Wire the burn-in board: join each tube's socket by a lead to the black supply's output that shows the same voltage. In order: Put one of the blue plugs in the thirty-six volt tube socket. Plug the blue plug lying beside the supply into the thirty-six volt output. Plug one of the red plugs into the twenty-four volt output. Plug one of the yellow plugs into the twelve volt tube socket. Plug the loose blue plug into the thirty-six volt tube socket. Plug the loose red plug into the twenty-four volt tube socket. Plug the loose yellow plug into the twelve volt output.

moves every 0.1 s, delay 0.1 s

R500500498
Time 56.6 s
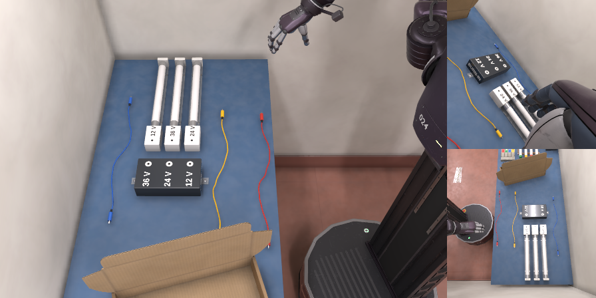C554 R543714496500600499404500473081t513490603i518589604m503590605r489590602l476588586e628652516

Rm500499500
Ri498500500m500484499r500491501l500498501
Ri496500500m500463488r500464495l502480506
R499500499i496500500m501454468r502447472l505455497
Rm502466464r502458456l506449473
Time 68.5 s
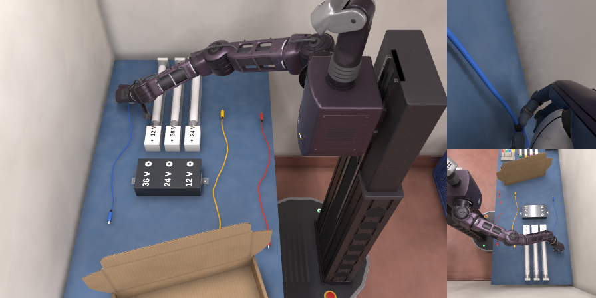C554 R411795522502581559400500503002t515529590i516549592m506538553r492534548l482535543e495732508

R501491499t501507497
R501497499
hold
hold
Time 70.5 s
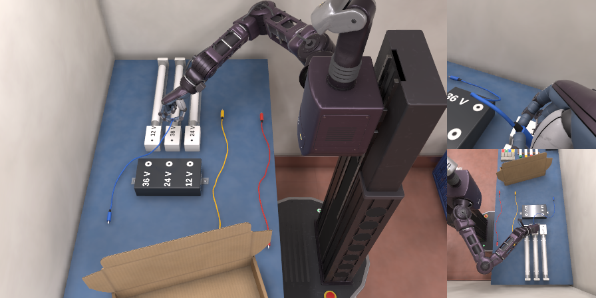C554 R460769469495577437400495502001t514530589i516548592m506538552r491536547l482535543e533730545

R528509469475498501500
R517519478481498500500
R507521487489499500500t502510495i501490494
R503518493t502506498i501494497r500501499
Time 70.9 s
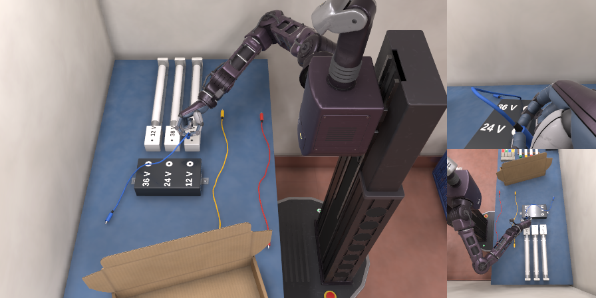C554 R470772457496554416400494501001t514530590i516548592m506538552r491536547l482535543e539740542

R501510497
R500504498500500500500i501494496
Rt501506497
R500500499
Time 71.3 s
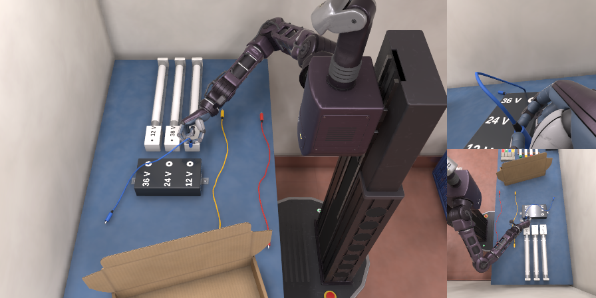C554 R470776456496552415400494501002t515529590i515549592m506538552r491537547l482535543e539742541

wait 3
R500500499
hold
hold
R500502488495500499500
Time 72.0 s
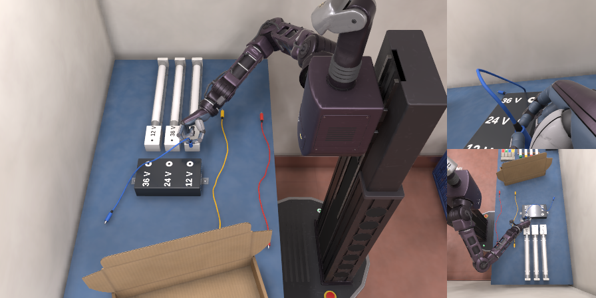C554 R470776456496552415400494501002t515529590i515549591m506538552r491537547l482535543e539742541

R500505477491500497500
R500510470488499496500
R499513472488500496500
R500511482492500497500
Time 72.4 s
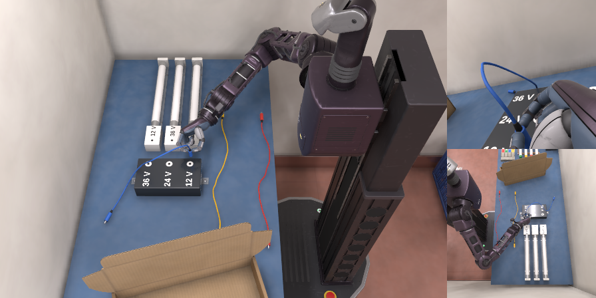C554 R470779446499540408400499501002t515529590i515549591m506538552r491537547l482535543e537751535

hold
hold
hold
hold
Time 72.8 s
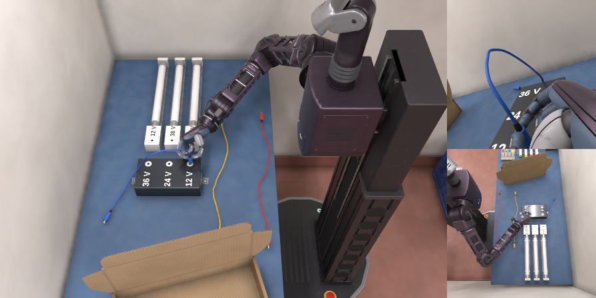C554 R470780445499537407400500501002t515529590i515549591m506538552r491537547l482535543e537752534

R500501499501500503500
R500504499501500505500
R501507499500500505500
R501509499
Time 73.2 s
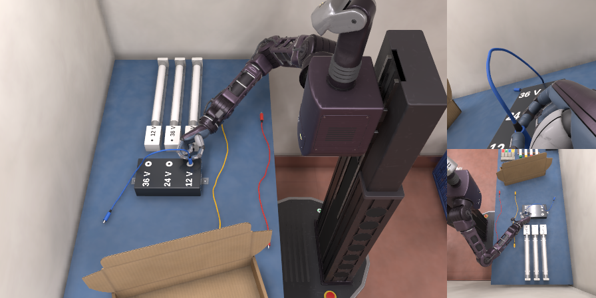C554 R470781445497537407400495501002t515529590i515549591m506538552r491537547l482535543e538754533

R500507499
Rt499508496i501492496
Rt499510495i502490495
Rt499511495i502489494
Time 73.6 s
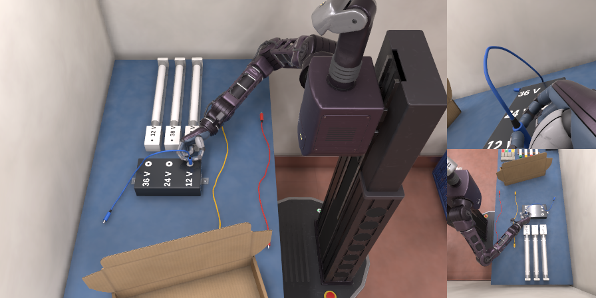C554 R470783444497537407400495501002t516529589i515549591m506538552r491537547l482535543e539755532

Rt500513494i503487493
R500499499t500515492i503485491
R500494499
R500492499
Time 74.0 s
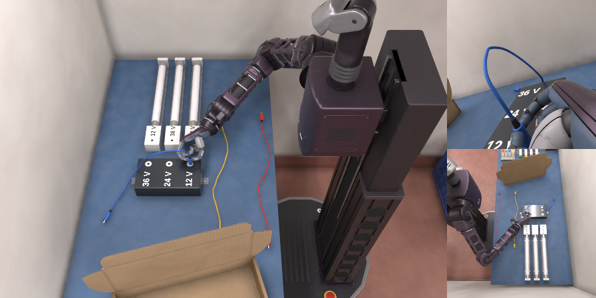C554 R470782444497537407400495501001t515530590i515548592m506538552r491537547l482535543e539755532

Rt500510494i502489493
Rt499505497i501494496
Rt500505497
Rt501505498
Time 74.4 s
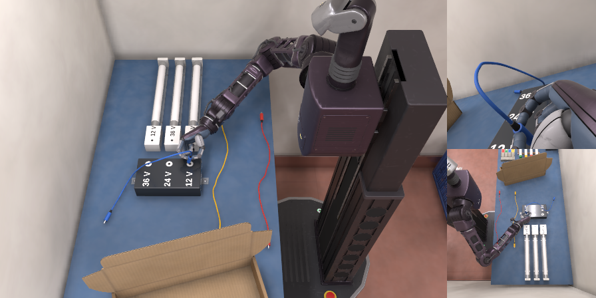C554 R470781444497537407400495501002t514529589i516548592m506538552r491537547l482535543e539754533

hold
hold
R503501498500500498500
R505502496500500496500
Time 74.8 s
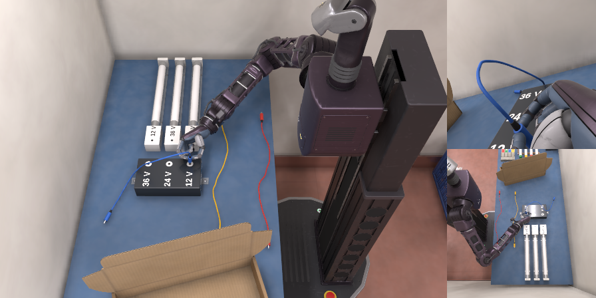C554 R470781444497537407400495501002t514529589i515548591m506538552r491537547l482535543e539754533

R505504497500500496500
R502506498
R500508500
R499508500
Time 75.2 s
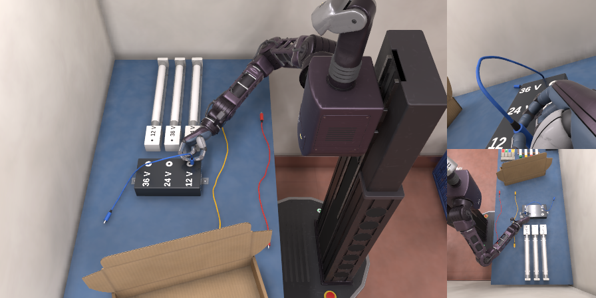C554 R471783444498537407400499501002t515529589i515548591m506538552r491537547l482535543e539755532

R499507501t501507497i502493496
Rt501509496i502491495
Rt500510495i502490494
Rt500512494i502489493
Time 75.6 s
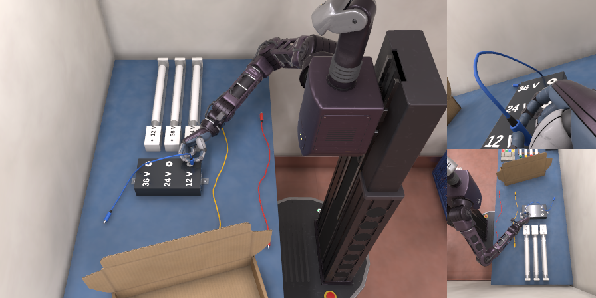C554 R471784444498537407400499501001t516529589i517548591m506538552r491537547l482535543e539755532

Rt500513493i501487492
Rt501515492i503486491
hold
R501498500
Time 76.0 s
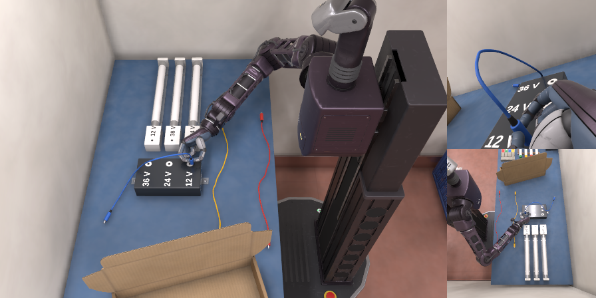C554 R471784444498537407400499501001t516529589i515548591m506538552r491537547l482535543e538755532

R501494499500500500500
R501493499t500513493
Rt500508496i502491495
Rt499505498i501494497
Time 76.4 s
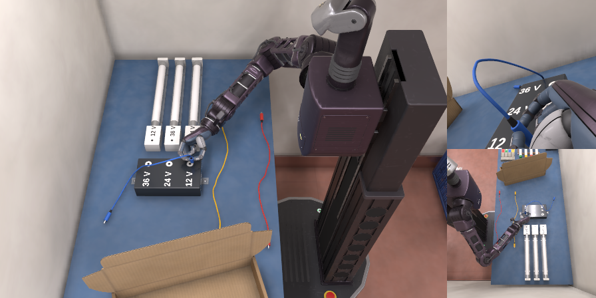C554 R471782444498537407400499501001t515530589i515548591m506538552r491537547l482535543e539754533

hold
hold
hold
R498500499495500499500
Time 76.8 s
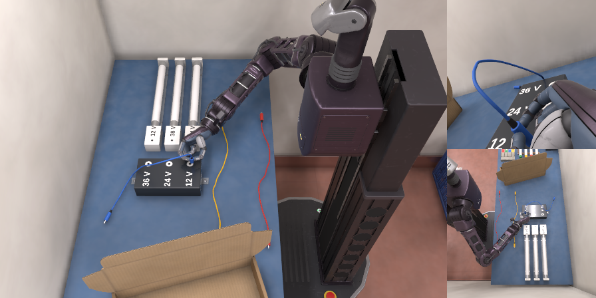C554 R471782444498537407400499501002t514529590i515548592m506538552r491537547l482535543e539754533

R497500500489500498500
R496501500485500497500
R497501500486500496500
R498500499491500497500
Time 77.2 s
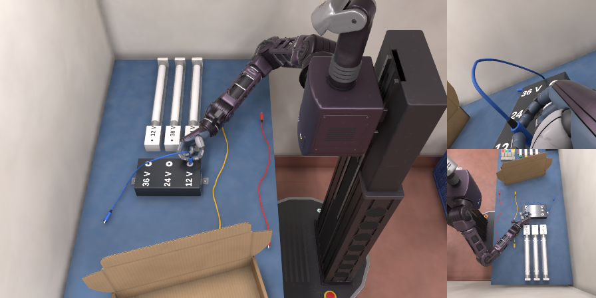C554 R469782444500521402400503501002t514529590i515548592m506538552r491537547l482535543e537754532

R500500499
hold
hold
R500500499
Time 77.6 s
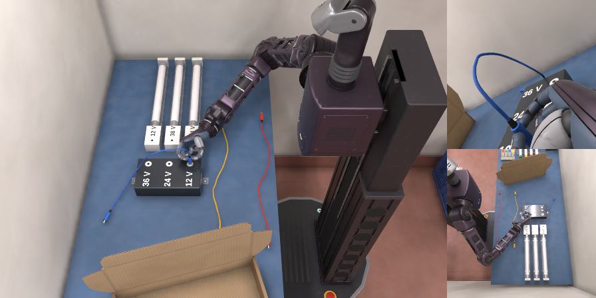C554 R469782444500518402400504501002t514529590i515548592m506538552r491537547l482535543e537754532

hold
hold
R500501498
R499503498
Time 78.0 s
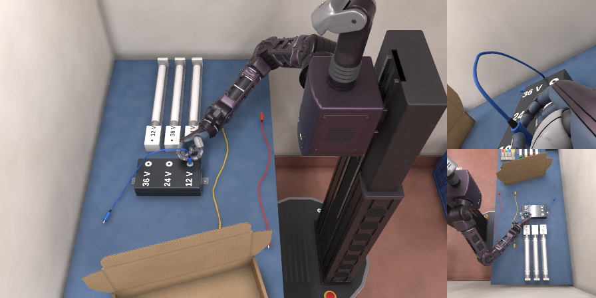C554 R469782444500518402400504501002t514529590i515548592m506538552r491537547l482535543e536754532

R498507498
R499509498
R500508499t501507497i502493496
Rt501508496i502491495r500500501
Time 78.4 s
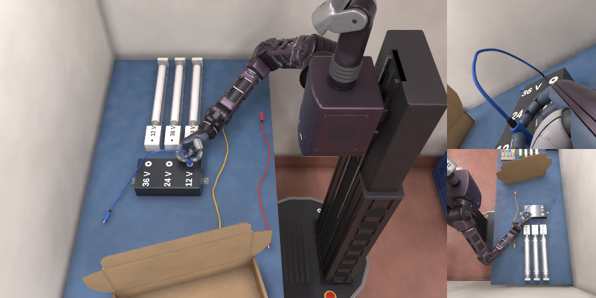C554 R469783444500518402400503501002t515529590i516548592m506538552r491536546l482535542e536755531

R500507499500500499500t501510495i502490494
Rt501512494i502488493
Rt501513493i501487491
Rt502515492i502486490
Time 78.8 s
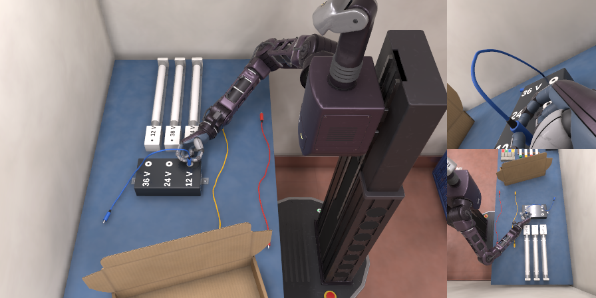C554 R469783444500518402400502501001t515529589i515548592m506538552r491536546l481535542e536755531

hold
R500501499500500499500
R500494499500500500500
R500493499
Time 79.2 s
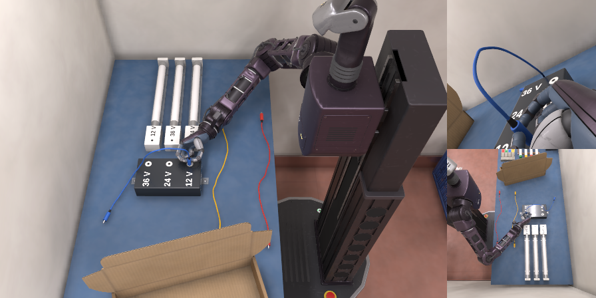C554 R469783444499519402400502501001t515530589i515548591m506538552r491536547l481535542e536755531

R500494499t501513493i503486491
Rt501508496i502491494
Rt500505498i501494496
hold
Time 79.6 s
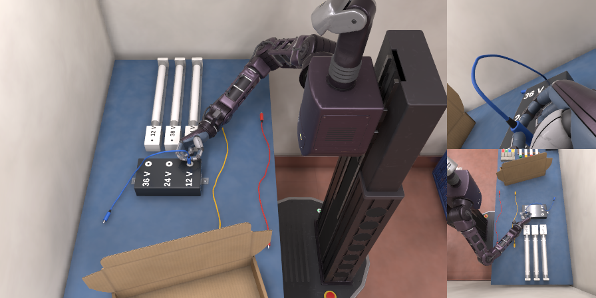C554 R469781444500518402400502501001t515529589i516548591m506538552r491536547l482535543e536754532

hold
hold
R500500499501500500500
R501500498508500500500
R501500497515500500500
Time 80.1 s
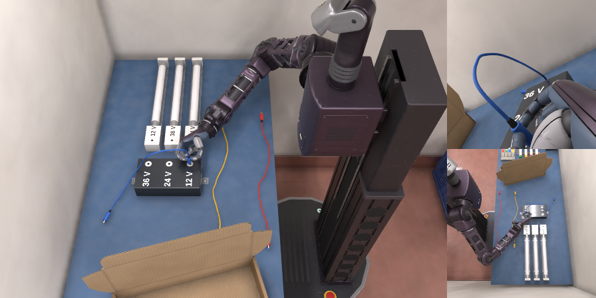C554 R469781444500519402400502501002t514529589i515549591m506538552r491536547l482535543e536754532

R501500497519499501500
R501500498519499500500e494493503
R501499499513500500500
R501500499506500500500
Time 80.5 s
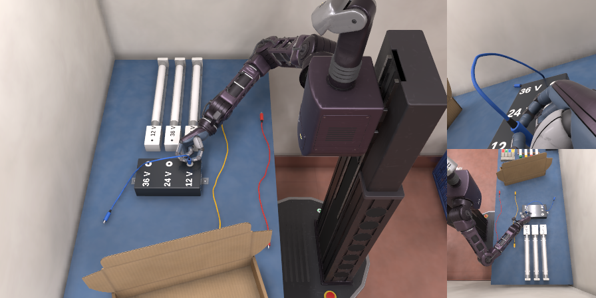C554 R469782443500542409400502501002t514529589i515549591m506538552r491536547l482535543e535753533

hold
hold
hold
hold
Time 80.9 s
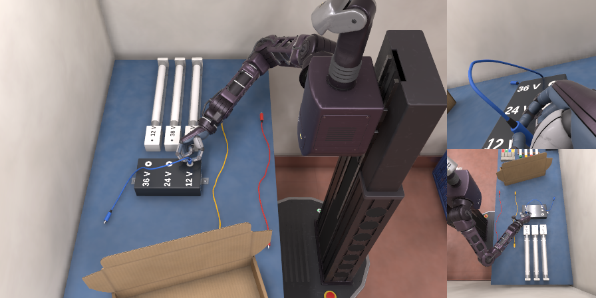C554 R469782443500544410400502501002t514529589i515549591m506538552r491536547l482535543e535752533

R500502499
R500504499
R500506500
R500505500
